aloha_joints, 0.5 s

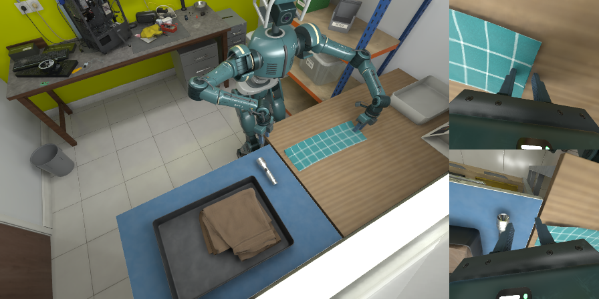R joints 118 64 -123 123 91 -68 31, 402 -254 123, 14 8 -99, -44 90 1, 44. L joints 72 48 -81 73 86 -79 23, 539 317 15, 0 -12 -99, 0 99 -12, 33. Torso joints 360. Base. Camera 908 -689 1021, -50 21 -84, 44 90 -4
[1.248, 0.844, -1.413, 1.278, 1.498, -1.376, 0.408, 0.30, 2.053, 1.115, -2.153, 2.150, 1.595, -1.192, 0.533, 0.40, 0.360, 0.000, 0.000, 0.000]

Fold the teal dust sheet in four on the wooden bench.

[1.243, 0.837, -1.415, 1.280, 1.492, -1.371, 0.419, 0.14, 2.053, 1.115, -2.153, 2.149, 1.596, -1.192, 0.532, 0.40, 0.359, 0.000, 0.000, 0.000]
